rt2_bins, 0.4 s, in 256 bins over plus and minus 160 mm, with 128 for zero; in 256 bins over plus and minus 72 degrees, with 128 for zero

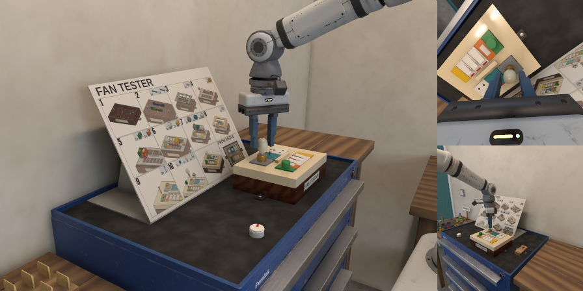R 519 59 112, -1 0 -100, 52 86 0, 33. Camera 48 828 389, 59 -75 -30, -78 -62 1

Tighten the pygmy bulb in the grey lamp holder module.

0 128 128 128 128 128 83 208
